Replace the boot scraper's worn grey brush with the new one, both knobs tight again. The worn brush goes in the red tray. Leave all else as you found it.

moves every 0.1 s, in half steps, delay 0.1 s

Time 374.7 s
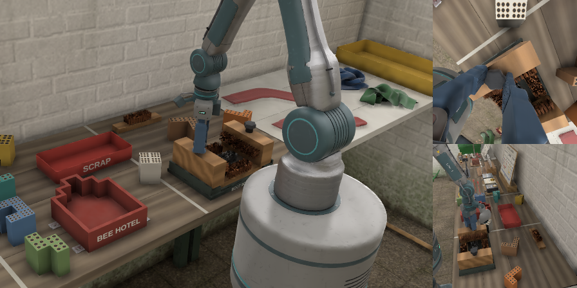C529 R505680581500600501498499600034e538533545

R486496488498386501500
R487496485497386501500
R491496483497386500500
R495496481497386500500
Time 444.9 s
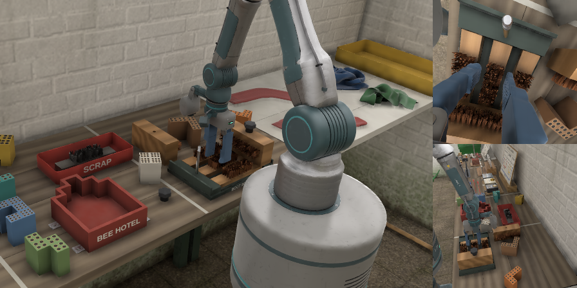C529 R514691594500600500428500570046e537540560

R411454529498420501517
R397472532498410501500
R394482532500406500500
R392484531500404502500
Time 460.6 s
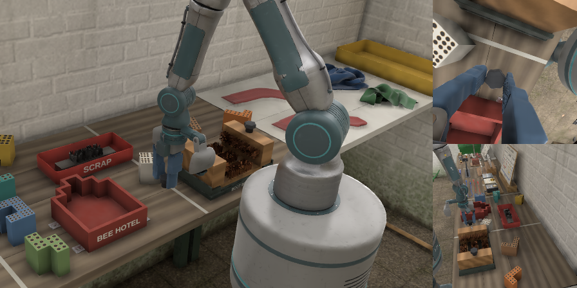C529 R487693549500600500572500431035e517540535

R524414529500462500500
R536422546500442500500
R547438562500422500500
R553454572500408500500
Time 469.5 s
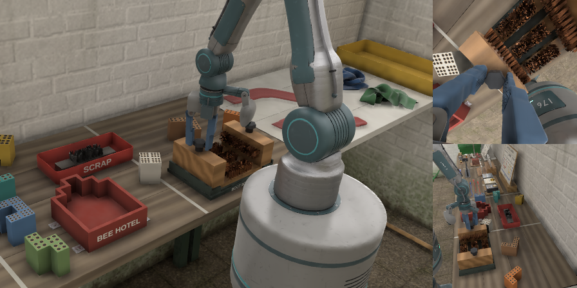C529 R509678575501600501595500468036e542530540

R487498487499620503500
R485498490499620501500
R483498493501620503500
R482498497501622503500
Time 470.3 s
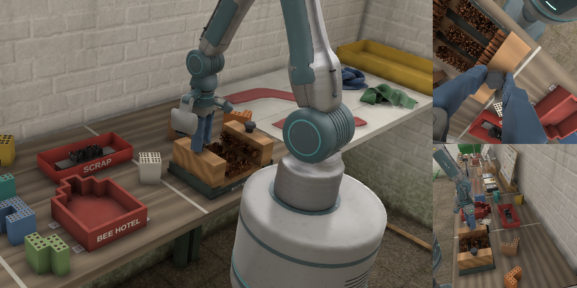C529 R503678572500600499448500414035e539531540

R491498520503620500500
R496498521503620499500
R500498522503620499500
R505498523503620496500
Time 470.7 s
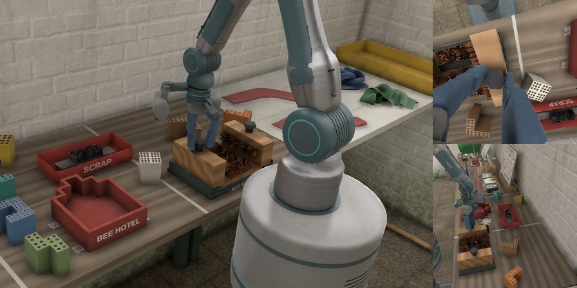C529 R500678575499600499401499487035e538532542

R510498521502622496500
R514498518501622497500
R518498515501620497500
R521498510500620497500
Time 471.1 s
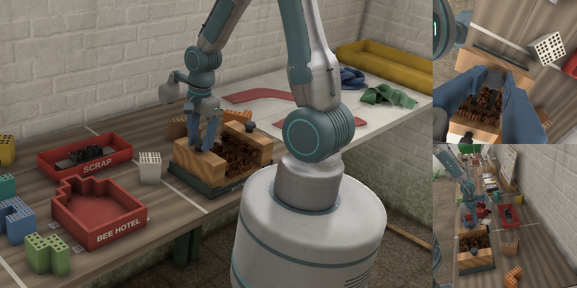C529 R501678579499600500428499570036e538532543

R523498508499620497500
R525498503500620496500
R525498497499620496500
R522498494498612498500
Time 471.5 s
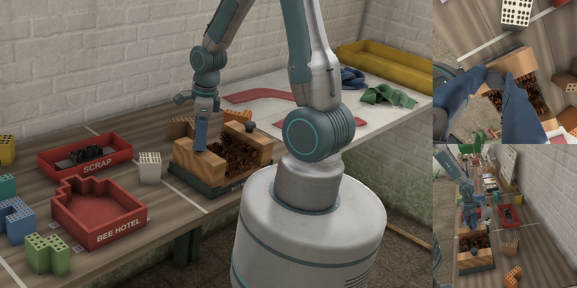C529 R505678581499600501509499600036e540532544

R515498495497570499500
R510498497497526499500
R506498498
hold
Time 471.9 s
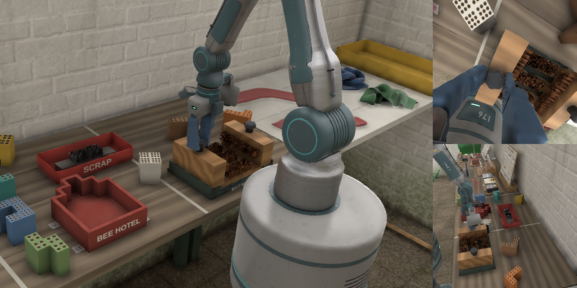C529 R507678580500600500559500580036e541531543

R504498499500498500512
hold
hold
R503498498
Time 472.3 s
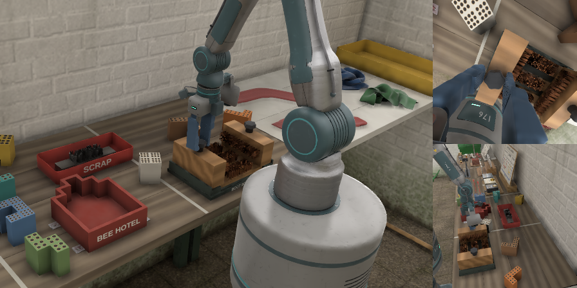C529 R507678580500600501560500580047e541531543

R502498499500492500500
R495498506500450500500
R488498511498404501500
R482498509498382501500
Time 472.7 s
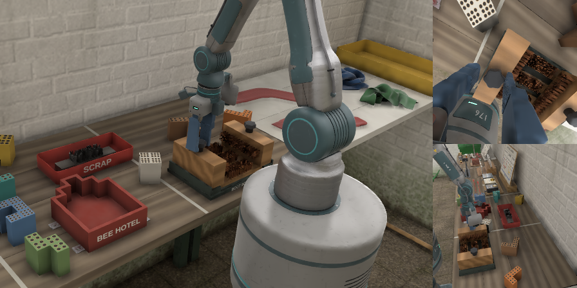C529 R507678581500600500547500588048e541532544

R480498502500380500500
R478496493500378502500
R480498488500378502500
R485498485499380502500
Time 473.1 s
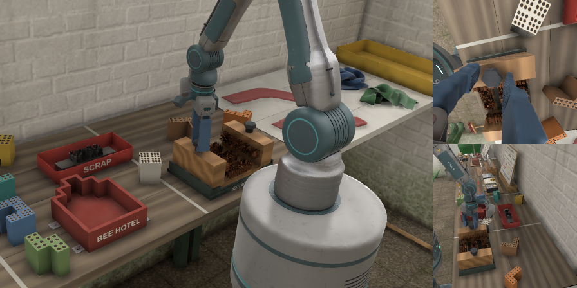C529 R503678582501600500461500592048e538533544

R487498481502380501500
R491498478501380501500
R497498474498380501500
R502498477498380501500
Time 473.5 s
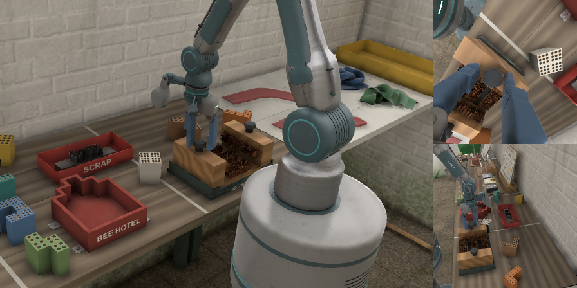C529 R499678578500600501404500528048e537532542

R507498478498378502500
R512498478500378502500
R517498479500380500500
R519498484500380500500
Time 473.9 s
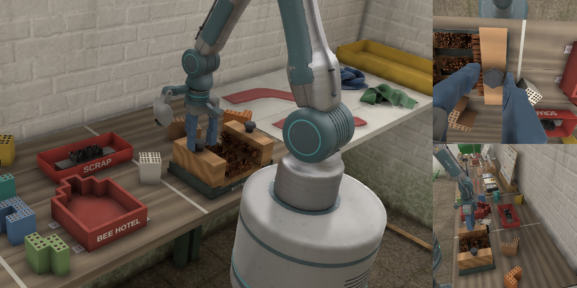C529 R501678573500600501426500433048e538531540

R522498488499380501500
R525498495498380501500
R527498498500378500500
R524498505500378500500
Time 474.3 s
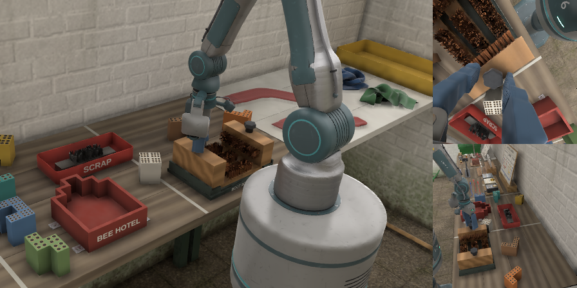C529 R505678571499600500494500400048e540530539

R521498508500378500500
R515498515500380500500
R509498519500388500477
R505498512501428499500
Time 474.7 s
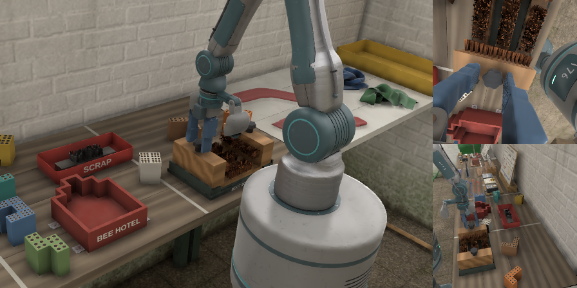C529 R509678573499600499574500433048e542530540

R502498503
hold
R501498497500508500500
R497498493500550500500
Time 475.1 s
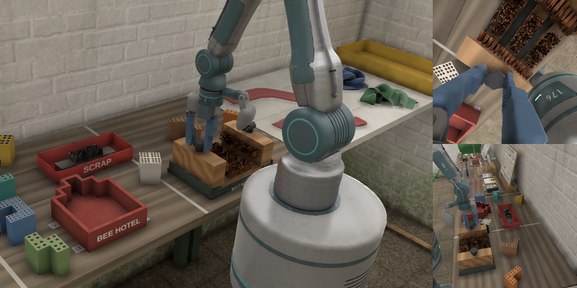C529 R509678575500600500591500459036e542530541

R491498486500594500500
R487498487501616502500
R485498490501620501500
R483498493500622500500
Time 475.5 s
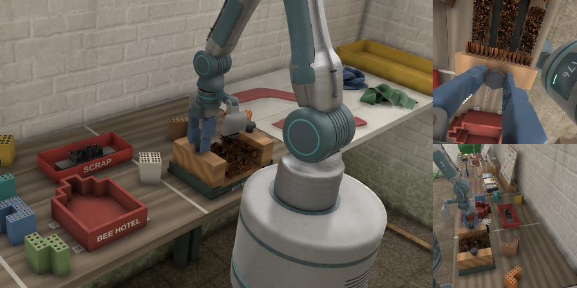C529 R507678573500600500555500417036e541530540

R481498499501622503500
R481498504502622502500
R483498508502620502500
R485496513503620501500
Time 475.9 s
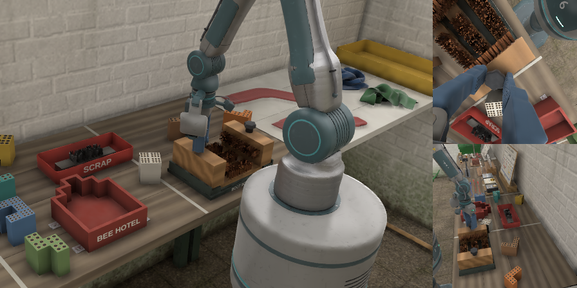C529 R504678572501600499469500405036e539531540

R489496516503622501500
R491496520503622500500
R496496521503620499500
R501496522503620499500
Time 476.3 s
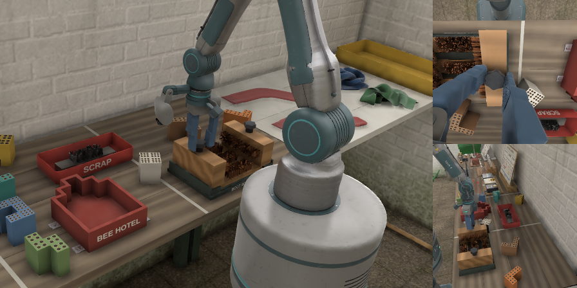C529 R501678574500600499406499465036e538532541

R505496523502622498500
R510496521504622496500
R514496518503620495500
R518496515501620497500
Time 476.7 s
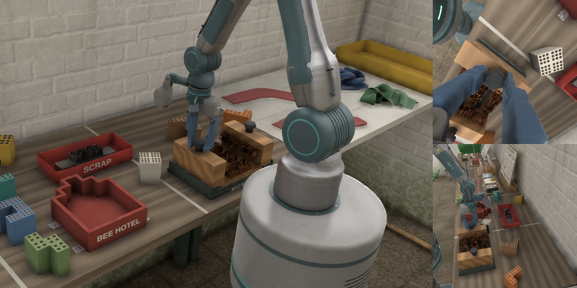C529 R501678578499600500414499552036e538532543

R522496512500620497500
R524496506499620497500
R525496503499620497500
R525496497498622498500
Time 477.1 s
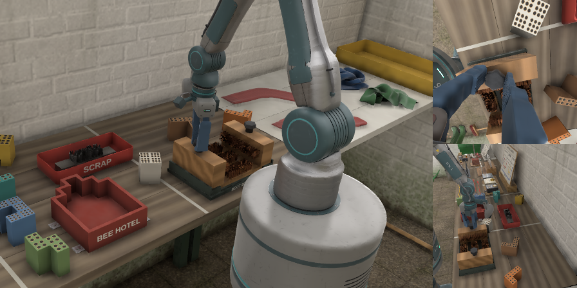C529 R504678581499600501487499599036e539532544

R522496494498614496500
R515496495497570497500
R510496497497526499500
R506496498
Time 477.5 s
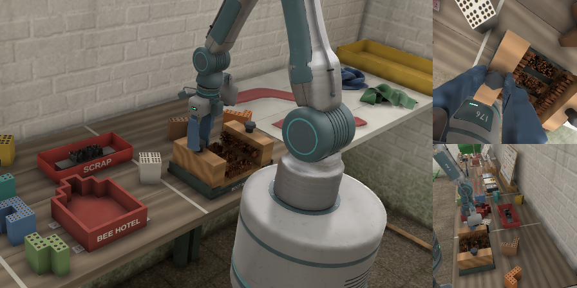C529 R507678580500600501558499582036e541532544

hold
R504496499497498500512
hold
hold
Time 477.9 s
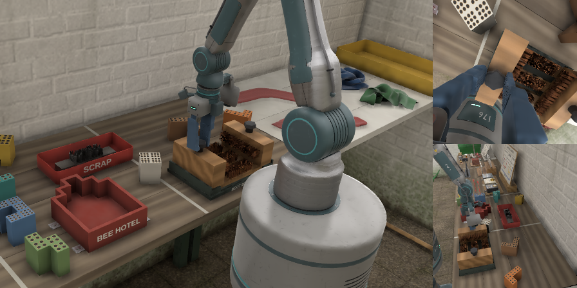C529 R507678580500600500560499580036e541532544

hold
R500498500500492500500
R495500506501450502500
R486498512500404503500
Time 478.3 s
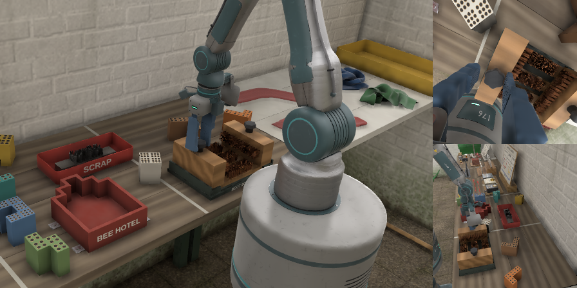C529 R507678581501600500554500584048e540532544

R482498509498382501500
R480498502500380500500
R478498493500380502500
R480498486500378502500
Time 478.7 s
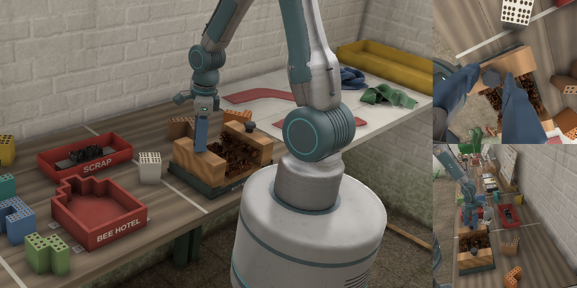C529 R504678582501600500483500599048e539533545

R485498483499378502500
R487498481500380503500
R491498478501380501500
R496498477500380500500
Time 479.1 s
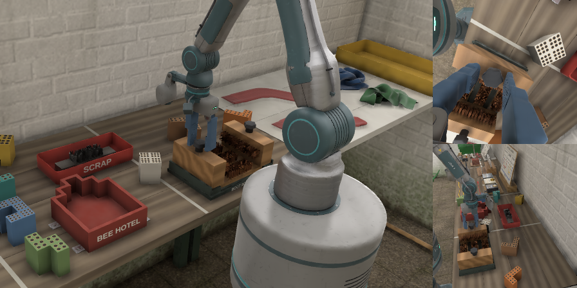C529 R500678579500600500412500548048e537533543

R502498477498380501500
R507496476498378502500
R512496478500378502500
R517498481500380500500
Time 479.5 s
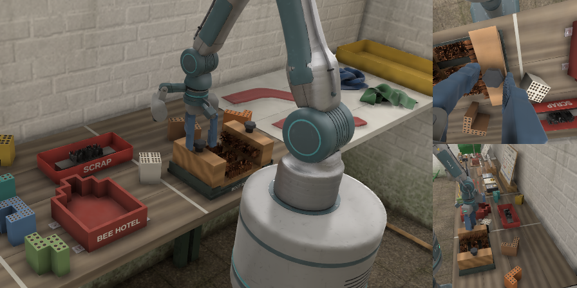C529 R499678574500600500408500461048e537532541

R520500485500380500500
R522498489499380501500
R524496494498380501500
R525498499500378500500
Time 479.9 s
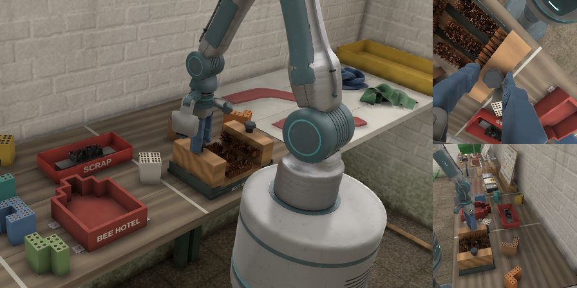C529 R503678571499600500472500404048e539531539

R524500503500378500500
R523498508500380500500
R517498516500380500500
R509498519500386500477
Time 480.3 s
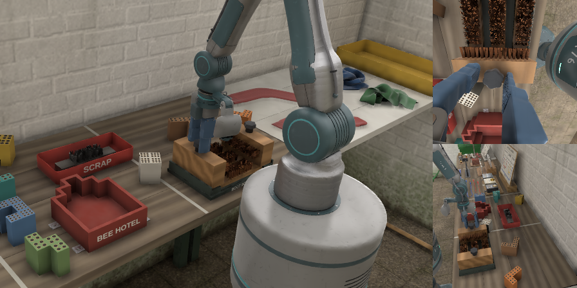C529 R508678572499600500558500418048e542530540

R504498513501428499500
R502498503502474499500
hold
hold
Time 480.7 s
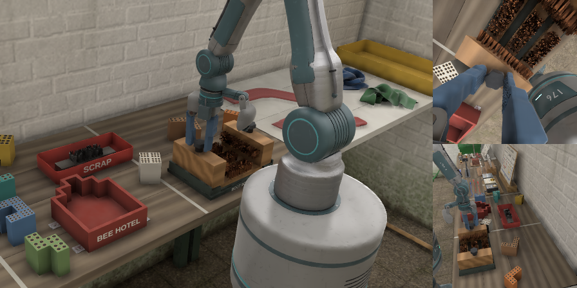C529 R509678575500600499592500460036e542530541

hold
R501498497501508502500
R497498493501550502500
R492498488502594499500
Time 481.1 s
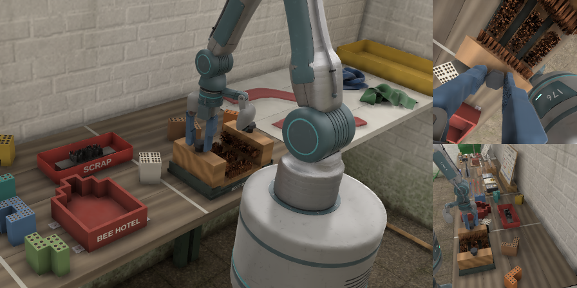C529 R509678575500600499591499458036e542530541

R487498487502616499500
R483498491501620501500
R482498495501622503500
R481498499501622503500
